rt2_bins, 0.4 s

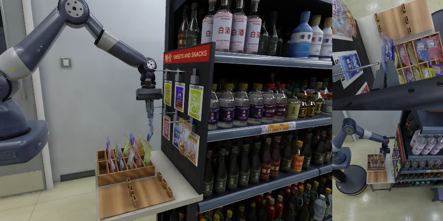R 599 -12 1001, 0 -28 -96, -100 -1 0, 2. Camera 370 -758 1203, 37 90 -22, 93 -37 3

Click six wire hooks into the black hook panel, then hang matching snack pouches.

0 128 128 128 128 128 128 255
